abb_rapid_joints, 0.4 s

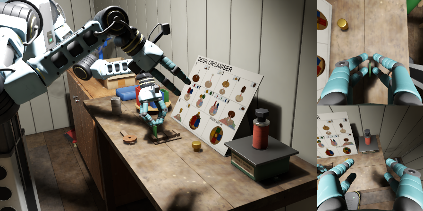R joints -16 61 29 132 62 -74 108, 472 -359 329, 68 10 -73, 15 -99 -1, 69, tips 19 -42 131, 19 43 131, -19 42 131, -19 -42 131. L joints 24 9 -44 90 36 -80 59, 453 -37 84, 11 -41 -91, -97 -26 0, 9, tips 18 13 131, 19 -12 131, -19 -13 131, -19 13 131. Torso joints 852. Base. Camera 319 -1172 567, 12 93 -34, 99 -15 -5
T_ROB_R: MoveAbsJ [-16.3,61.1,28.7,132.0,61.5,-74.1,107.8], vmax, fine, tool0;
T_ROB_R: g_MoveTo 68.7;
T_ROB_R: Set_thumb [19.2,-42.4,130.6];
T_ROB_R: Set_index [18.6,42.5,131.3];
T_ROB_R: Set_middle [-18.6,42.4,131.3];
T_ROB_R: Set_ring [-18.6,-41.8,131.2];
T_ROB_L: MoveAbsJ [24.5,8.6,-43.9,89.8,35.6,-79.8,59.4], vmax, fine, tool0;
T_ROB_L: g_MoveTo 9.3;
T_ROB_L: Set_thumb [18.4,13.2,130.6];
T_ROB_L: Set_index [18.6,-12.3,131.3];
T_ROB_L: Set_middle [-18.6,-12.7,131.0];
T_ROB_L: Set_ring [-18.6,13.4,130.7];
Set_torso [851.8];
Set_base [0.0,0.0,0.0];

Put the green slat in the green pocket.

T_ROB_R: g_MoveTo 69.1;
T_ROB_R: Set_thumb [19.1,-42.8,130.6];
T_ROB_R: Set_index [18.6,42.4,131.2];
T_ROB_R: Set_middle [-18.6,42.6,131.3];
T_ROB_R: Set_ring [-18.6,-42.9,131.2];
T_ROB_L: MoveAbsJ [23.6,8.8,-44.1,88.8,35.2,-77.8,58.6], vmax, fine, tool0;
T_ROB_L: g_MoveTo 0.0;
T_ROB_L: Set_thumb [18.4,7.4,130.7];
T_ROB_L: Set_index [18.6,-4.9,131.3];
T_ROB_L: Set_middle [-18.6,-5.6,131.0];
T_ROB_L: Set_ring [-18.6,7.6,130.7];
